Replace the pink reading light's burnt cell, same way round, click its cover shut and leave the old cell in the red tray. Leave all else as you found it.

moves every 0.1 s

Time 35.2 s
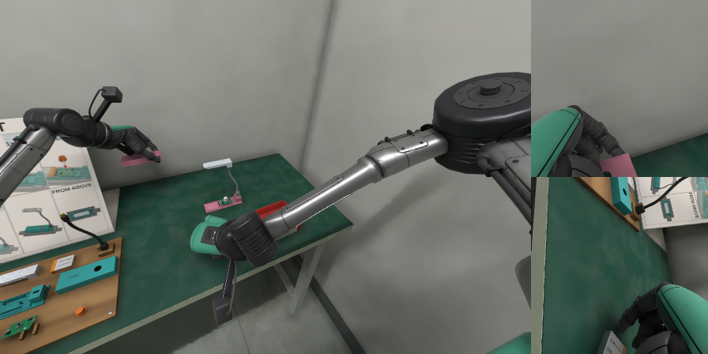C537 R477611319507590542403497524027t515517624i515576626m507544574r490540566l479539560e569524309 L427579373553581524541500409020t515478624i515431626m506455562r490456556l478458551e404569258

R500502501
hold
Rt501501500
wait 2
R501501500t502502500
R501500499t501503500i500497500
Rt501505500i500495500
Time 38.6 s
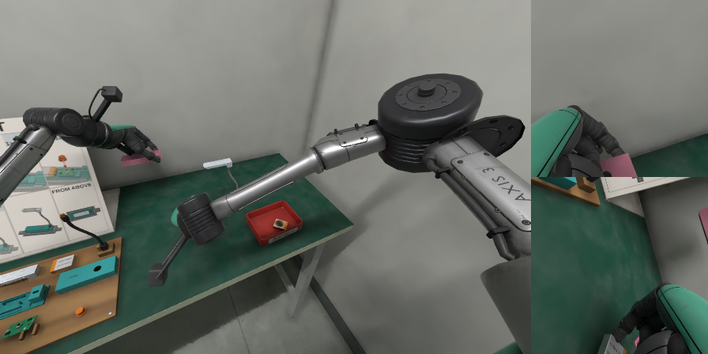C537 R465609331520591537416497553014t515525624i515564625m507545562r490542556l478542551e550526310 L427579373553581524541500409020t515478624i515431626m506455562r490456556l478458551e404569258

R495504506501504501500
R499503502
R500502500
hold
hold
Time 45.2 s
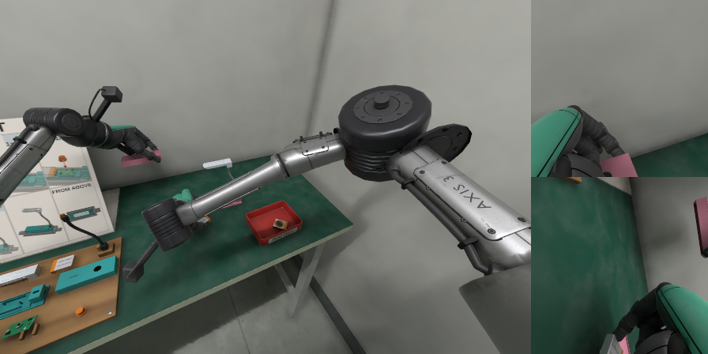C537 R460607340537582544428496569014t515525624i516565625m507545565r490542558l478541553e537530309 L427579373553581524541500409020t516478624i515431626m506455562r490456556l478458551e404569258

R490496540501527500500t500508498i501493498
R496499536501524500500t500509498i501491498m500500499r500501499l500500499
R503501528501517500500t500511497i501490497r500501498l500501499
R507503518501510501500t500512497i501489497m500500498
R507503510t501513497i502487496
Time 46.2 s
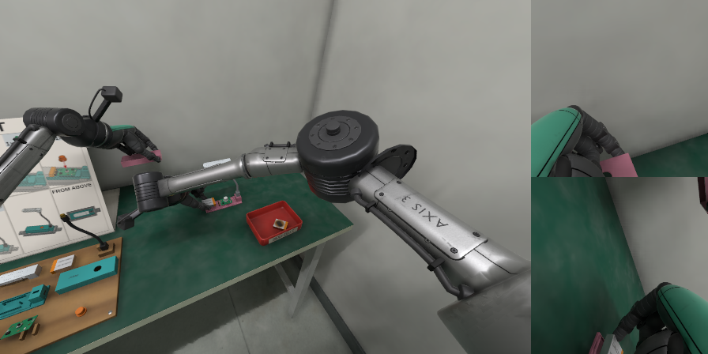C537 R461608356550582528458495590014t515525624i515565626m507545564r490543557l479541551e526537306 L427579373553581524541500409020t516478624i515431626m506455562r490456556l478458551e404569258

R502500501500500499500
R503501502501500498500
R504503502501500497500
R504505502 Lt501476493
R504505502
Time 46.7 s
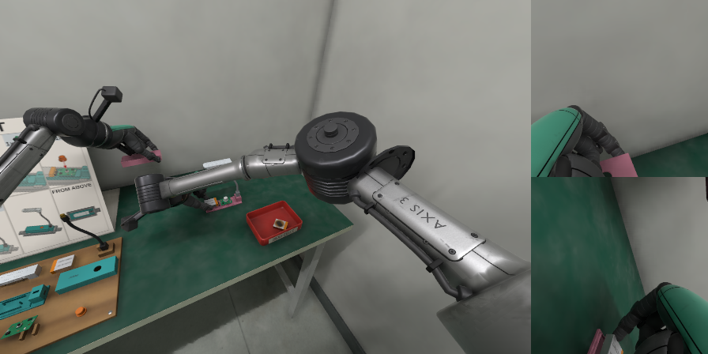C537 R463609357553580529458495590014t515525624i515565626m507545565r490543557l479541552e526537306 L427579373553581524541500409020t516478624i515431626m506455562r490456556l478458551e404569258

R503504502
R503502501
R504501501
R504500501
R502501501
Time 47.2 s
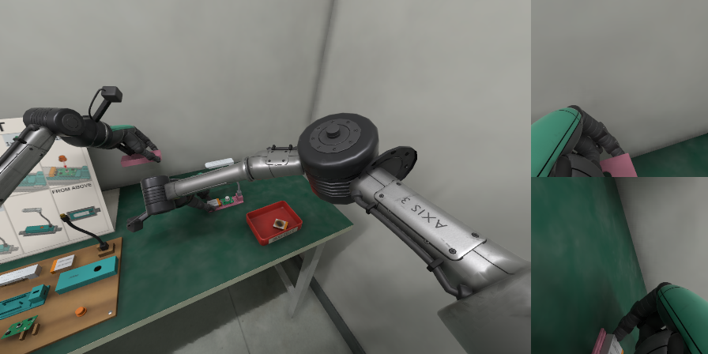C537 R465610358553580529458495590014t515525624i515565626m507545565r490543557l479541552e527538306 L427579373553581524541500409020t515478624i515431626m506455562r490456556l478458551e404569258

Rt500503499i500497499
Rt500501500i500501500
Rt500499500
Rt500498500i500502500
Rt500498500i500502500
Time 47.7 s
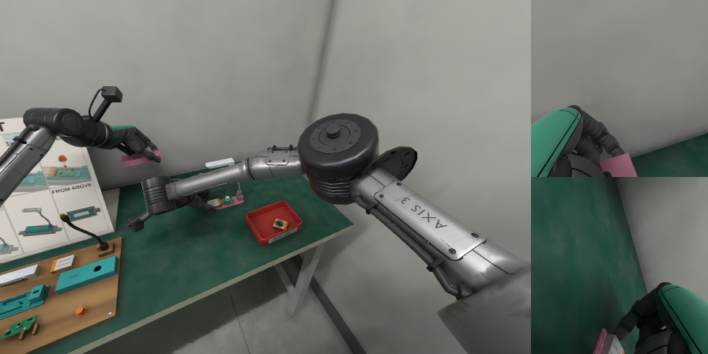C537 R465610358553580529458495590016t515524624i515566626m507545565r490543557l479541552e527538306 L427579373553581524541500409020t515478624i515431626m506455562r490456556l478458551e404569258

Rt500498500
Rt500499500i500503500m500499502r500500502l500499502
R499500501t501501500m500499505r500500503l500500503
R499500502m500500506r500498506l500499503
R499500503m500500506l501498503
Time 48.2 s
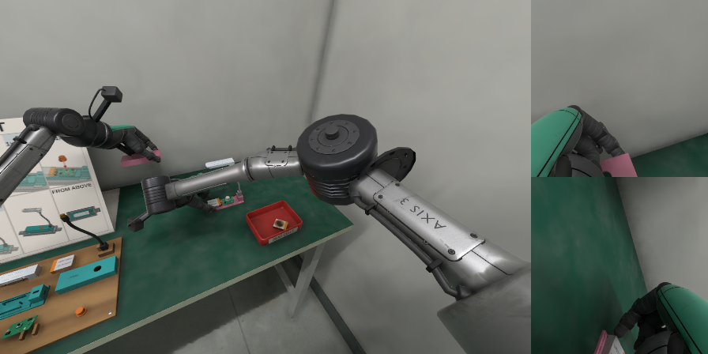C537 R464611358553580529458495590019t515522624i515570626m507544568r490542560l478540554e526538306 L427579373553581524541500409020t515478624i515431626m506455562r490456556l478458551e404569258

Rt500501500m500500502l501498503
Rm500500502r500500502
Rr500500501
R500499500l500501501
hold
R501499500
R503500499
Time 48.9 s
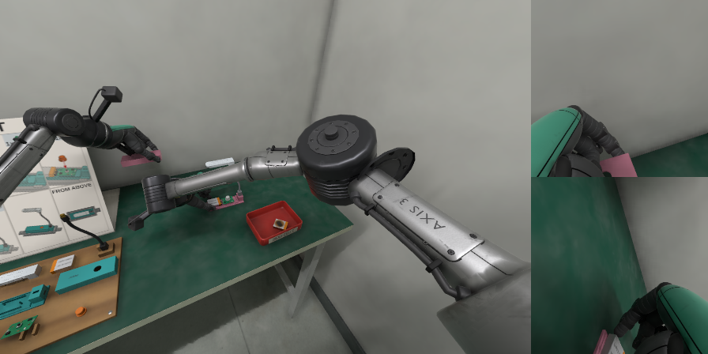C537 R464610359553580529458495590018t515523624i515570626m507544573r490541565l479539558e526538306 L427579373553581524541500409020t515478624i515431626m506455562r490456556l478458551e404569258

R504500499l500500501
R504499498m499500501r500500501
R503499497
hold
R501500498m500500501
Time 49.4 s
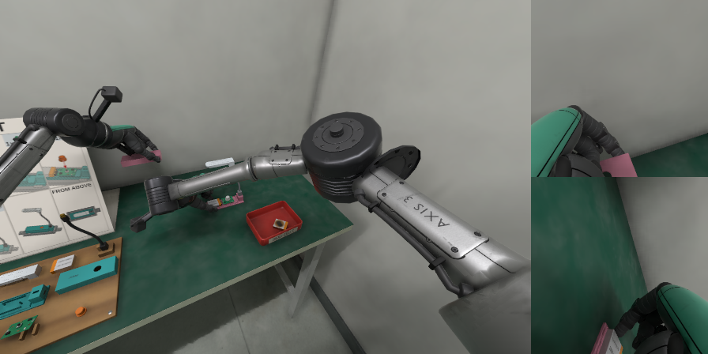C537 R466611358553580529457495590018t515523624i515570626m506544573r490541565l479539559e528537307 L427579373553581524541500409020t515478624i515431626m506455562r490456556l478458551e404569258

hold
hold
hold
R499498500t500496500i500504500
R499497500500500501500 L501500499
R497494498499501502500 L505503498500500499500
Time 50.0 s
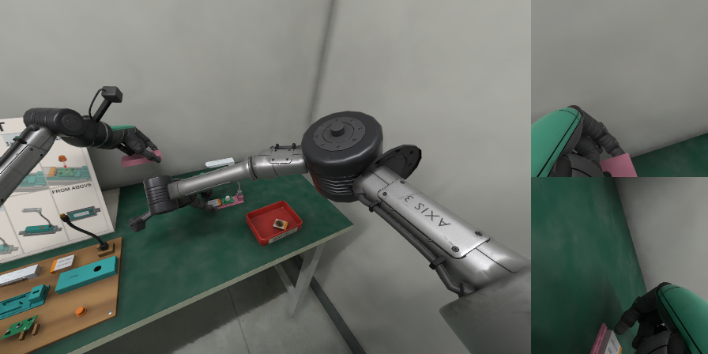C537 R466610358553580529458495590022t515521624i516573626m506544574r490541565l479539559e528537307 L427579373553581524541500409020t515478624i515431626m506455562r490456556l478458551e404569258

R496490494497501503500 L511506495
R499485486496501506500 L519512492501500498500
R505483479494501510500 L526517488502500498500
R520485476491500514500 L534521485502500497500
R533487478489500518500 L538523484502501497500
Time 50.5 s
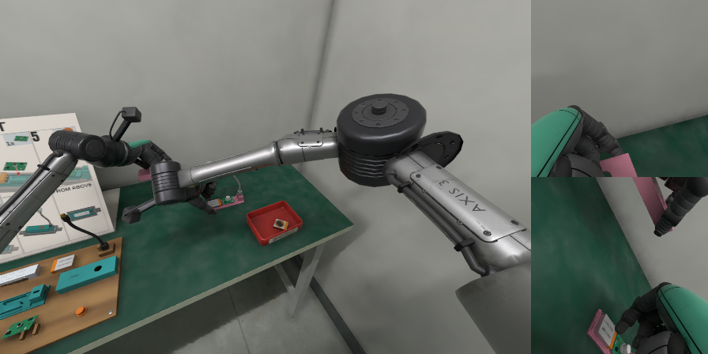C537 R469603349538591519459498591024t515520624i515574626m506544574r490541566l479539559e539532310 L440588367557578526541501409020t515478624i515431626m506455562r490456556l478458551e405577254

R543491486488500521500 L541526484502501497500
R546494494487500523500 L541526483502500497500
R547496501486500526500 L540526483502500496500
R546498507486500528500 L539523486502500496500
R544499515486500528500 L540519492502501497500
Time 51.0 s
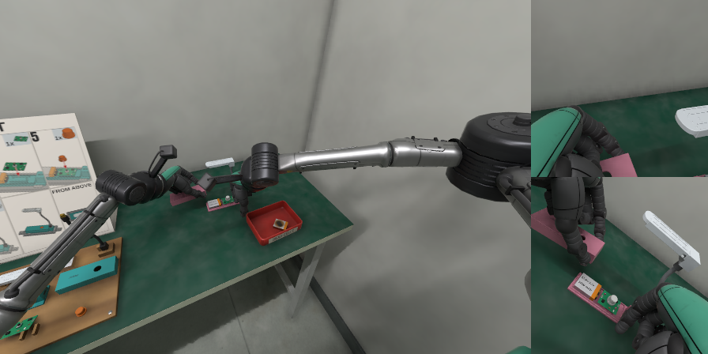C537 R488601347499600500459499591024t515520624i516574626m506544574r490541566l479539559e581534306 L459599360561574529541501409020t515478624i515431626m506455562r490456556l478458551e409589247

R541500522486500527500 L539514499502501497500
R536499528488500524500 L535509505
R530499531491500521500 L530506509500500500500e518501514
R522498527494501515500 L523504510498500505500e515495518
R515499519496501510500 L517505508496500509500e514492518
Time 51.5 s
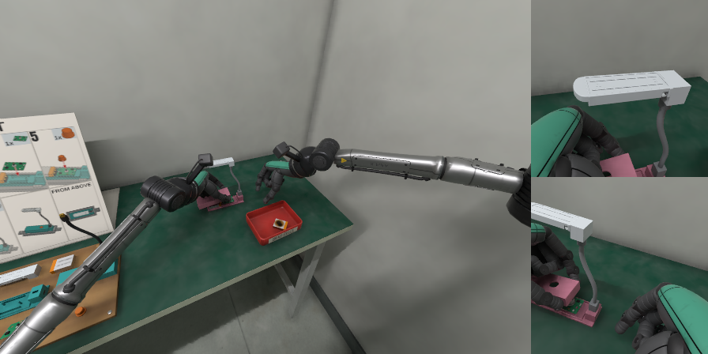C537 R505600360460590482459500591024t515520624i516574626m506544574r490541566l479539559e600540295 L477604362560575528540502408020t515478624i515431626m506455562r490456556l478458551e419591251

R507499509 L511504505496499509500
R502499503500500502500 L506504503496499508500
hold
R500500499 L500500500
hold
hold
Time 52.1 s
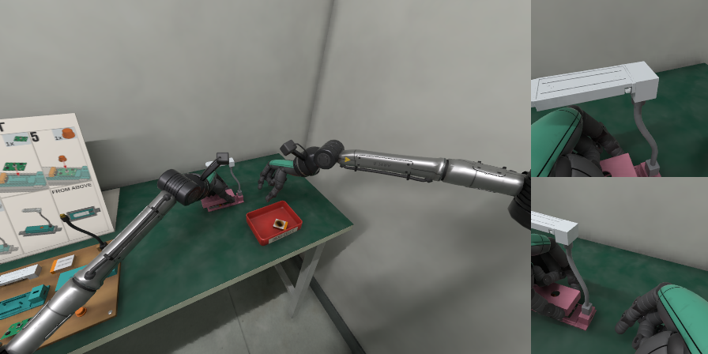C537 R506600361457588481459499591024t515520624i516574626m506544574r490541566l479539559e601541295 L479607363552581525541502409020t515478624i515431626m506455562r490456556l478458551e423589256

L504501501500500502500
L507502503500499504500
L508503503
L505504502
hold
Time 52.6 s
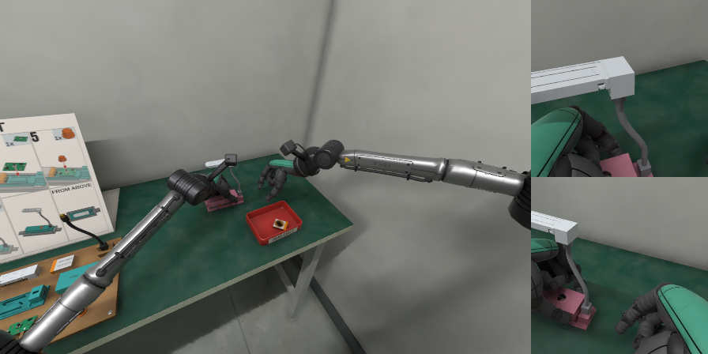C537 R506600361457588481459499591024t515520624i516574626m506544574r490541566l479539559e601541295 L481608364549583525541503409020t515478624i515431626m506455562r490456556l478458551e425589257

hold
hold
hold
L501500500500500501500
L502501499501500502500
L502502499
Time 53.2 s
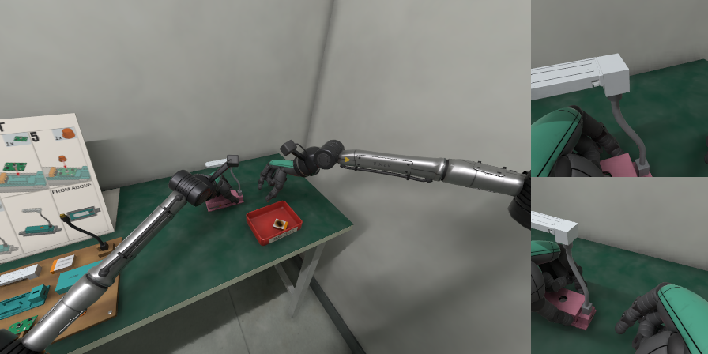C537 R506600361457588481459499591024t515520624i516574626m506544574r490541566l479539559e601541295 L482608365548584526541504409020t515478624i515431626m506455562r490456556l478458551e425589257

L500503499
L500503500
L500503500
L500502500
hold
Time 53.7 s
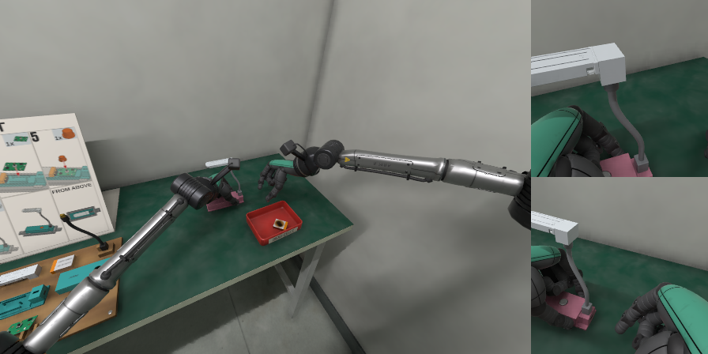C537 R506600361457588481459499591024t515520624i516574626m506544574r490541566l479539559e601541295 L482610364548584526541505409020t515478624i515431626m506455562r490456556l478458551e426589257

L500501500
hold
hold
hold
Lt501488497i502512497
Lt501500500i500501500
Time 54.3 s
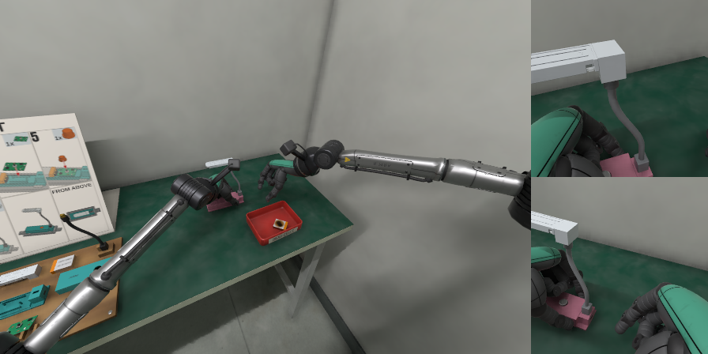C537 R506600361457588481459499591024t515520624i516574626m506544574r490541566l479539559e601541295 L482610365548584526541505409020t515478624i515431626m506455562r490456556l478458551e426590257

Lt500501500i500499500
Lt500501500i500498500
Lt500501500i500498500
Lt500502500i500498500
Lt500507500i500492500m500501504r500502503l501502503
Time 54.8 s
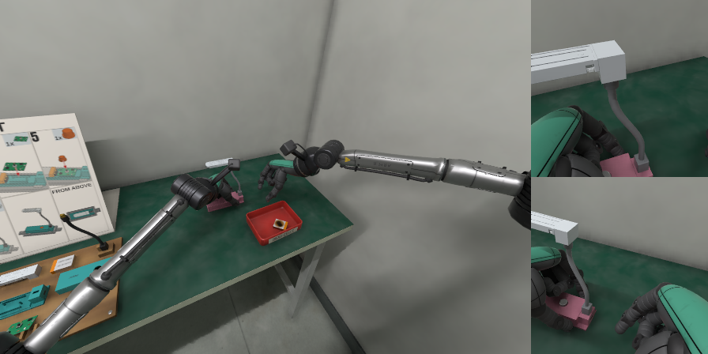C537 R506600361457588481459499591024t515520624i516574626m506544574r490541566l479539559e601541295 L482610365548584526541505409024t515481624i515428626m506455562r490456556l478458551e426590257

Lt500505500m500502507r500501503l500501503
Lt500503500i500495500m500502508r500502506l500501503
Lm500501507r500501503l501503504
L499499499m500499505l501502504
L498499499500500499500r500500502
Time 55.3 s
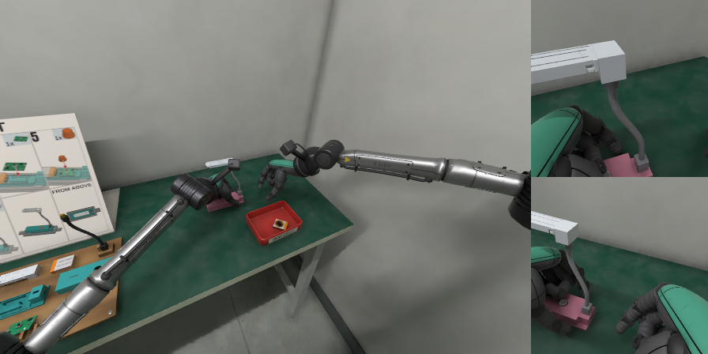C537 R506600361457588481459499591024t515520624i516574626m506544574r490541566l479539559e601541295 L482610364548584526541505409032t515486624i515421626m506457572r490459561l479461556e426590257

L495499498499501497500m500499502
L491498496499502496500m500500501r500500502l500500502
L486498493499502496500r500500502
L482498491499501497500
L483499492499500498500r500500502
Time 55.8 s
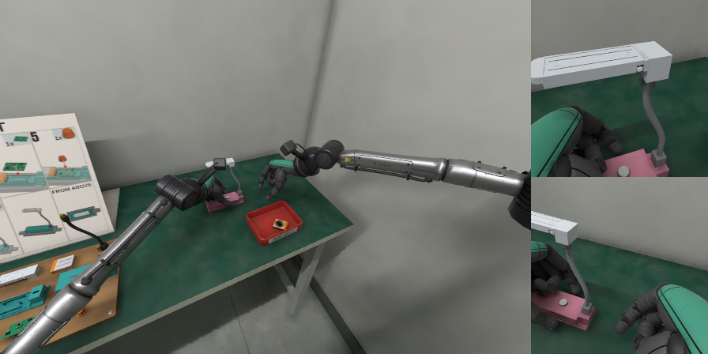C537 R506600361457588481459499591024t515520624i516574626m506544574r490541566l479539559e601541295 L477610362553581524540501408032t515486624i515421626m506456574r490459564l478461559e421590254

L488499495r500501501
L494500497r500501501
hold
hold
hold
Lt500495500i500505500
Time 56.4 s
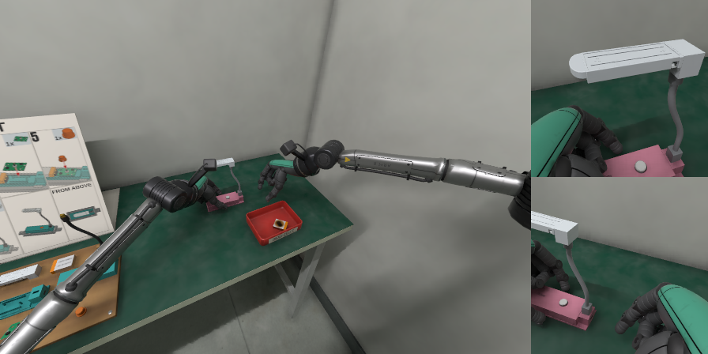C537 R506600361457588481459499591024t515520624i516574626m506544574r490541566l479539559e601541295 L473610360554581523540500408032t515486624i515421626m506456574r490460566l478461559e419591252

hold
Lt500495500i500506500
Lt500496500i500507500
Lt500496500i500507500
Lt500496500i500507499
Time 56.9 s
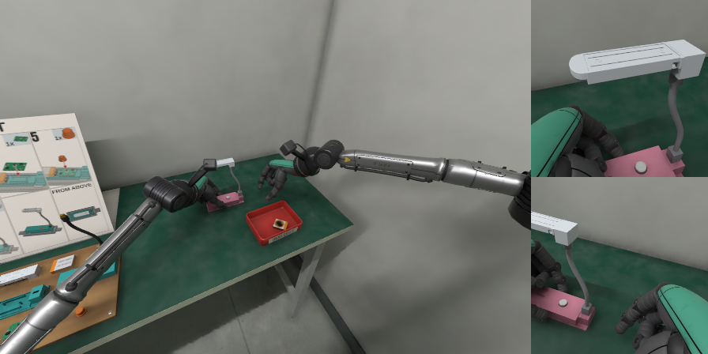C537 R506600361457588481459499591024t515520624i516574626m506544574r490541566l479539559e601541295 L473610360554581523540500408022t515480625i515429626m506456574r490460566l478461559e419591252

Lt501494499i501509498
Lt502477494i503524492m500500498r500500498l501499498
Lt504463486i506536484m500500497r500500497
Lt504459483i507539481m500500497l501499497
Lt504459483i507540481m500500497r500500497
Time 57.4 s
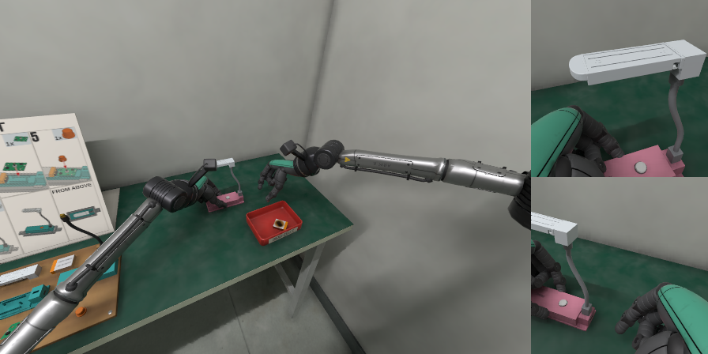C537 R506600361457588481459499591024t515520624i516574626m506544574r490541566l479539559e601541295 L473610360554581523540500408018t515477624i515431625m506456571r490460563l479460556e419591252

Lm500500497r500500497l500500498
Lm500500497l500500498
Li507541480m500500497r500500497l500500498
hold
L499501500m500500497r500499497l500499498
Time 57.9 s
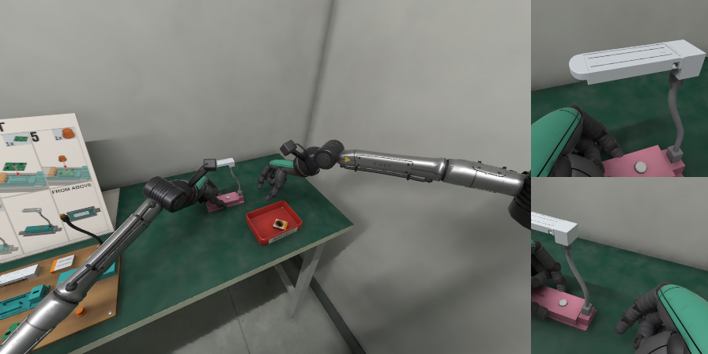C537 R506600361457588481459499591024t515520624i516574626m506544574r490541566l479539559e601541295 L473610360554581523540500408018t515477624i515431625m507456567r491460559l479460554e419591252

L499504500
L499507499m500500497l500499498
L498510499m500499498r499499499
L498512499
L498514499
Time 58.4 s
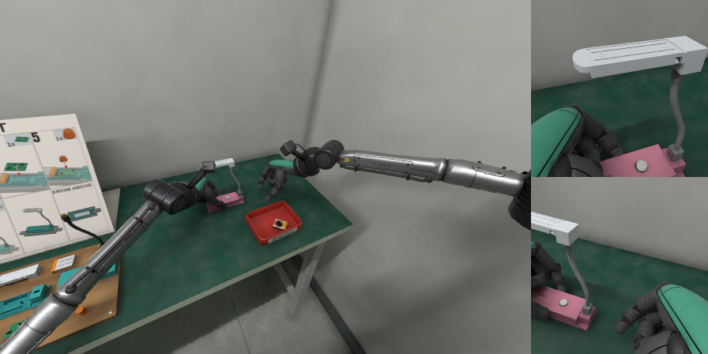C537 R506600361457588482459499591024t515520624i516574626m506544574r490541566l479539559e601541296 L473610361554580525539501408018t517477624i515431625m507455563r490458557l478459551e418591252

L498516499m500499499r500499499l500499499
L498517499
L498517500e498501498
L498517500
hold
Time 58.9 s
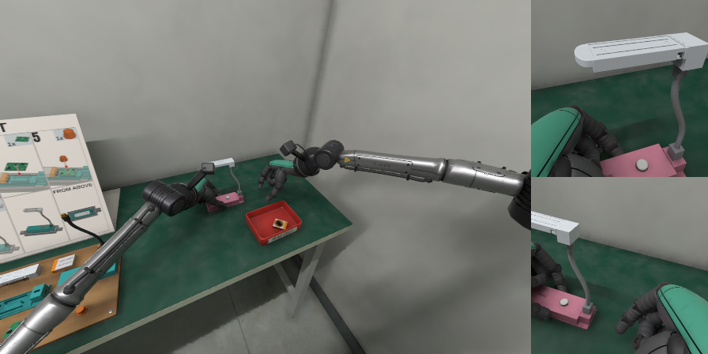C537 R506600361457588482459499591024t515520624i516574626m506544574r490541566l479539559e601541296 L473611361555580525539502408019t518477624i516432625m507454562r490458556l478458551e418591252

L498518499
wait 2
L499513500
L499509500
L500505500
L500501500
